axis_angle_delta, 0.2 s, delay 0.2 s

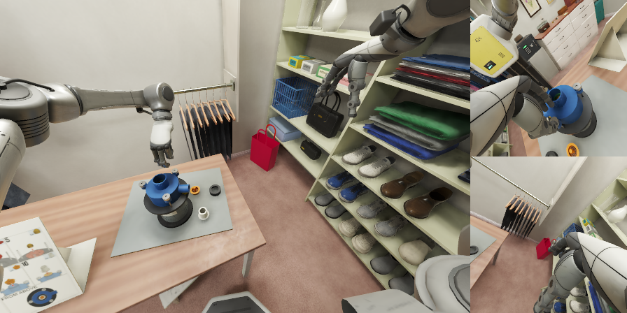R 500 -324 527, 0 0 -100, 100 0 0, 104, tips 9 -10 133, 25 112 135, 7 113 135, -11 113 131. L 606 193 281, -1 0 -100, 100 -3 -1, 29, tips 15 -28 134, 25 -74 136, 6 -73 135, -11 -44 71. Base. Camera 139 -13 700, 73 -10 -68, -13 -99 0

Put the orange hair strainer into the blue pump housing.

right position: -0.1 0.0 0.1; rotation: 0.17 -0.98 0.06 0.1
left position: 4.4 -7.7 -3.3; rotation: 0.01 -0.02 1.00 14.2; gripper: 2.9; thumb: 0.0 0.0 -0.1; index: 0.0 0.0 0.0; middle: 0.0 0.0 0.0; ring: 0.0 0.0 0.0
base: 0.0 0.0 0.0
